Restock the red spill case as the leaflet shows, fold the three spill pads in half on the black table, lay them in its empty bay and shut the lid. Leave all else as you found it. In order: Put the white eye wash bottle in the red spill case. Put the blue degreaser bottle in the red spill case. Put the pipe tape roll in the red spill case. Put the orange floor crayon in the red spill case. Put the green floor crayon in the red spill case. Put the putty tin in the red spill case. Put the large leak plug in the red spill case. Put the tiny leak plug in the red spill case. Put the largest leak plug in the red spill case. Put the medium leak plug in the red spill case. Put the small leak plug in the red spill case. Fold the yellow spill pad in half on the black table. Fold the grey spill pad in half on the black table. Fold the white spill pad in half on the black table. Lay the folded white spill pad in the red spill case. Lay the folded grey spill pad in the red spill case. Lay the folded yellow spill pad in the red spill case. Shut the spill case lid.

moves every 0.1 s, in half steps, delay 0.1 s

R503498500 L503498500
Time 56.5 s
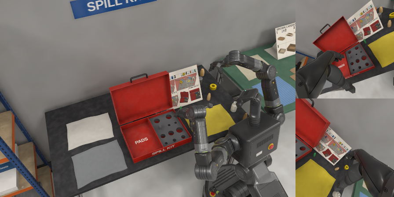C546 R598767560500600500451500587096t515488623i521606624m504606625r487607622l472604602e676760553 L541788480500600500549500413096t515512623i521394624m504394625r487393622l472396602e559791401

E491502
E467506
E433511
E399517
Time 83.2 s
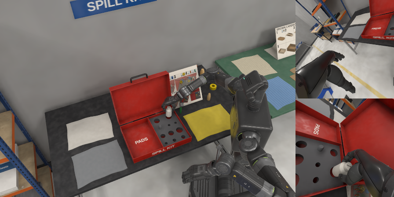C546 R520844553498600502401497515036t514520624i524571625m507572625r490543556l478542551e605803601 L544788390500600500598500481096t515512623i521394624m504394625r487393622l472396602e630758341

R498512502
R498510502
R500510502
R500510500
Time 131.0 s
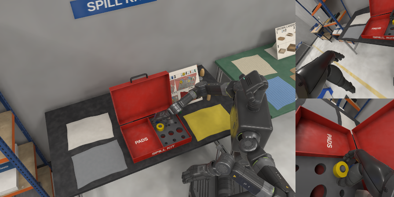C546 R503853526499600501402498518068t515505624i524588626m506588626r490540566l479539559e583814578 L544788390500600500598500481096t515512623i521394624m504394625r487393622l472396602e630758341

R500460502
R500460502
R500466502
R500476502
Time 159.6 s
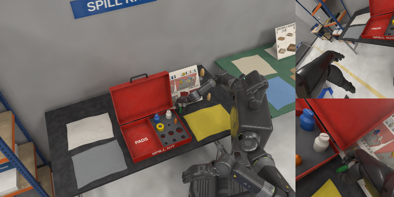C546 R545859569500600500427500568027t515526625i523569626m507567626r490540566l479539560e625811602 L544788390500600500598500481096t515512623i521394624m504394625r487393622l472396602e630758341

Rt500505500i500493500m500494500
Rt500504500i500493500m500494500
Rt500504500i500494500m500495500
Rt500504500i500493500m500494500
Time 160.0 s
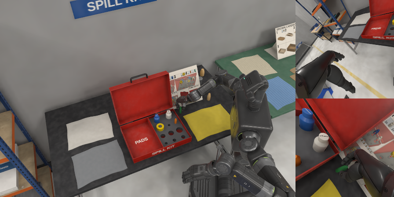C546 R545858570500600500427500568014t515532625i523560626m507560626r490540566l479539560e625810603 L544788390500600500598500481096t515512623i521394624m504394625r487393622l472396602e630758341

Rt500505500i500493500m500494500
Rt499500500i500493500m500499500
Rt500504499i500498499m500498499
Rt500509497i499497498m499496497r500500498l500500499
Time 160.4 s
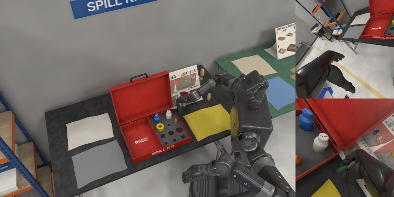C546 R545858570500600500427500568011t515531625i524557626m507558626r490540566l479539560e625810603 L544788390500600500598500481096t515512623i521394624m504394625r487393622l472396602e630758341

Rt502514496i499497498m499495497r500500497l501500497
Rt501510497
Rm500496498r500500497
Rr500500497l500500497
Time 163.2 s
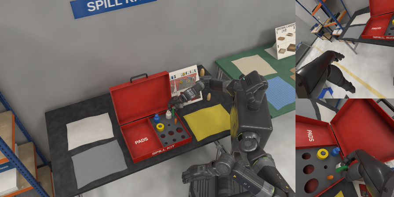C546 R526832538500600499410500544010t515533624i524557626m506558625r490542557l478542551e591811588 L544788390500600500598500481096t515512623i521394624m504394625r487393622l472396602e630759341

R469542473
R473546483
R480540491
R486532495
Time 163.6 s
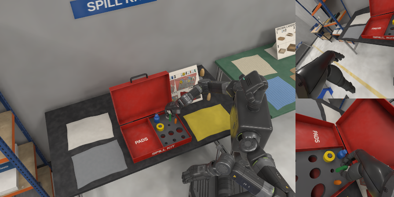C546 R520841533500600499410501543010t515533624i524557626m506558625r490542557l478542551e589815584 L544788390500600500598500481096t515512623i521394624m504394625r487393622l472396602e630759341

R492520498
R496510500
hold
R500500502
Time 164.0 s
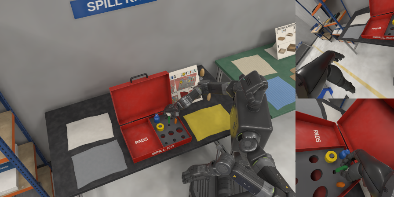C546 R519843533500600499410500543010t515533624i524557626m506558625r490542557l478542551e589816583 L544788390500600500598500481096t515512623i521394624m504394625r487393622l472396602e630759341

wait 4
R500498504
hold
hold
hold
R500502502
R500508502502500500500m500497499r500501499l501500500
R500512502
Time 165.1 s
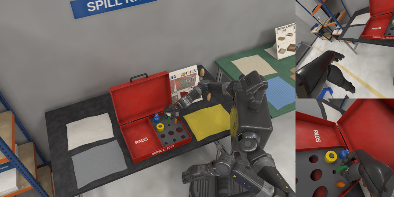C546 R520843533500600500410500543010t515533624i524557626m506558625r490542556l478542551e589816583 L544788390500600500598500481096t515512623i521394624m504394625r487393622l472396602e630759341

R500512502502500498500
R500512502
R500512502
R498514502502500500500
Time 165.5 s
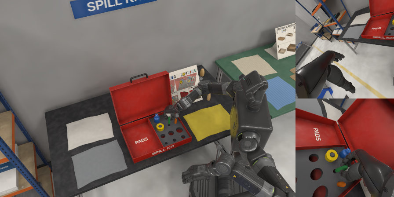C546 R520846533501600500410500543010t515533624i524557626m506558626r490542556l478542551e590817583 L544788390500600500598500481096t515512623i521394624m504394625r487393622l472396602e630759341

R498512502502500498500
R500512502
R500512502
R500514502
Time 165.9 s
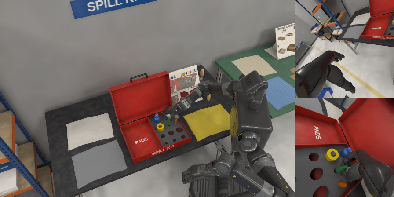C546 R520848533502600501410501543010t515533624i524557626m506558626r490542556l478542551e590818582 L544788390500600500598500481096t515512623i521394624m504394625r487393622l472396602e630759341

R500512502
R500512502
R500512502
R500514502
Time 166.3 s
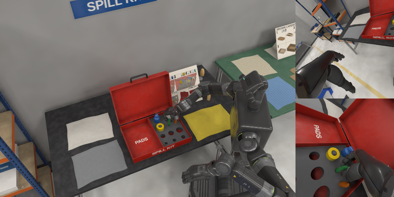C546 R520850533502600501410501543010t515533624i524557626m506558626r490542556l478542551e591819582 L544788390500600500598500481096t515512623i521394624m504394625r487393622l472396602e630759341

R500514502
R500512502
R500512502
R498512502e502498502
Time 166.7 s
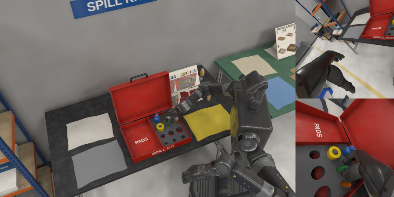C546 R520853533502600501410501543010t515533624i524557626m506558626r490542556l478542551e591820582 L544788390500600500598500481096t515512623i521394624m504394625r487393622l472396602e630759341

R498512502
R498512502
R500514502
R500514502
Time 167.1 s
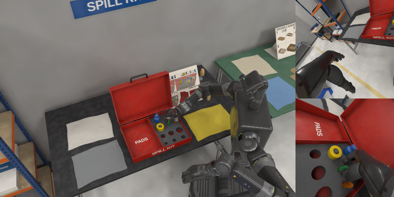C546 R520856533502600501410501543010t515533624i524557626m506558626r490542556l478542551e592820582 L544788390500600500598500481096t515512623i521394624m504394625r487393622l472396602e630758341

R500512502
R500510502
R500500502t502510497
Rt502511497i498494498m500496499
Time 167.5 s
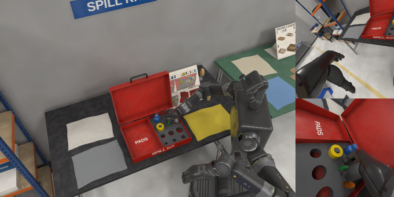C546 R520857533501600501410501543009t515533624i524557625m506558625r490542556l478542551e592821582 L544788390500600500598500481096t515512623i521394624m504394625r487393622l472396602e630758341

hold
Rm500495498
hold
hold
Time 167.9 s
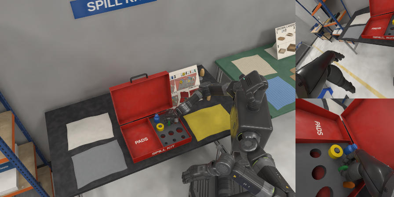C546 R520857533501600501410501543010t516533624i523557626m507557626r490542556l478542551e592821582 L544788390500600500598500481096t515512623i521394624m504394625r487393622l472396602e630758341

Rt501510497i499494498m499496498
Rt501505499i500497499m500498499
Rt500499500i500501500m500501500
hold
Rt500498500i499502500m500502500
Rt500498500i500502500m500502500
Rt500497500i500504500m500504500
Rt500492500i500510500m500510500r500499504l500500502
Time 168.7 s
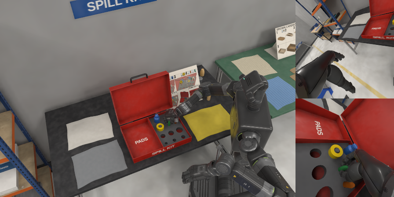C546 R520857533502600501410501543016t516530625i523561626m507560626r490542556l478542551e592821582 L544788390500600500598500481096t515512623i521394624m504394625r487393622l472396602e630758341

Rt500494500l501498505
Ri500506500r500497505l500499503
Rt499499500r500499505l501497504
Rr500499505l500498503
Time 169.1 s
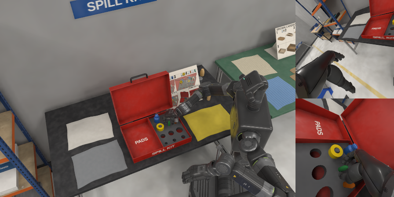C546 R520857533502600501410501543030t516524625i523569626m507569626r490540562l478540555e592821582 L544788390500600500598500481096t515512623i521394624m504394625r487393622l472396602e630758341

Rr500501503l501499504
Rr500500502l500500502
Rr500500501
Rr500500501l500500501
hold
R500494502
R500488502
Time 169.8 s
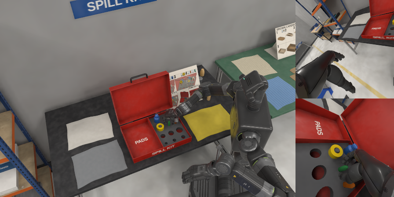C546 R520857533502600501410501543031t515524625i523569626m507569626r490540566l478539560e592821582 L544788390500600500598500481096t515512623i521394624m504394625r487393622l472396602e630758341

R500478502
R500472502
R500466502
R498464502
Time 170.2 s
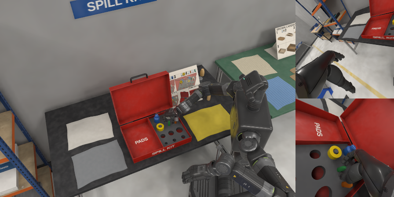C546 R520853533501600501410501543031t515524625i523569626m507570626r490540566l478539560e591819582 L544788390500600500598500481096t515512623i521394624m504394625r487393622l472396602e630758341

R498462502
R498464502
R500468502
R500474502
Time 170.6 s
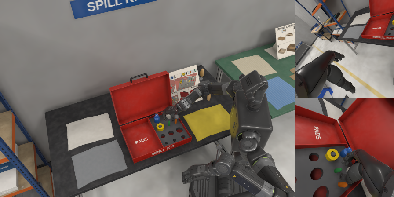C546 R520845533502600501410501543031t515524625i523569626m507570626r490540566l478539560e589817582 L544788390500600500598500481096t515512623i521394624m504394625r487393622l472396602e630758341

R500482502
hold
hold
hold
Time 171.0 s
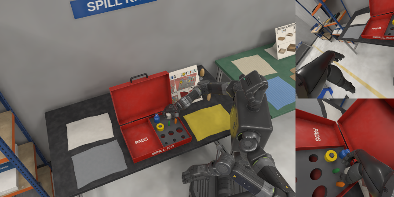C546 R520843533501600501410501543031t515524625i523569626m507570626r490540566l478539560e588816582 L544788390500600500598500481096t515512623i521394624m504394625r487393622l472396602e630758341

R502490506t500498500i500503500m500503500
R508478510t500492500i500508500m500508500
R515462517t500487500i500514500m500513500
R523454523t500484500i500516500m500516500
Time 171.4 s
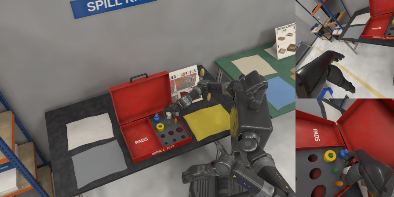C546 R521839534502600501410501543044t515517625i523577626m507577626r490540566l478539560e589815583 L544788390500600500598500481096t515512623i521394624m504394625r487393622l472396602e630758341

R533448537500496500500t500488500e521470537
R546450548500492500500
R556458560500490500500
R562466566498490500500
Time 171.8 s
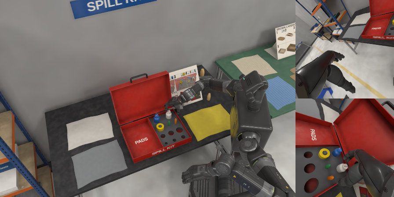C546 R529830542501600501408500540067t515506625i523588626m507588626r490540566l478539560e595809592 L544788390500600500598500481096t515512623i521394624m504394625r487393622l472396602e630758341

R567474570498488500500
R567474572498488500500
R569476572500488500500
R567476572500488500500
